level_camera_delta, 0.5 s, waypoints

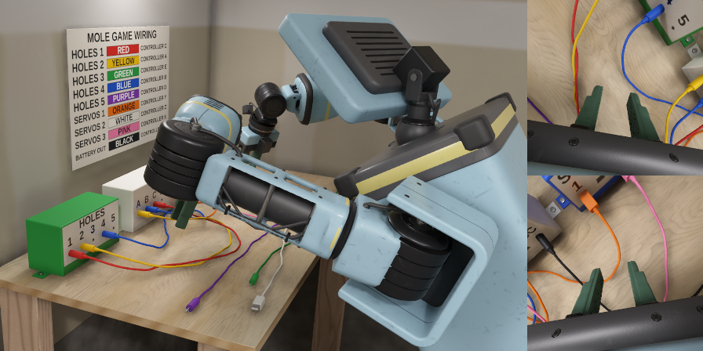R -22 427 1440, -25 94 24, 73 2 68, 34. L -144 427 1056, -35 93 -10, -36 -3 93, 34. Base. Camera 506, 2 30 96, 100 -6 0

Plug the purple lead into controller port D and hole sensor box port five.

R586512491496570497500 L542512363503434495500 B500500500
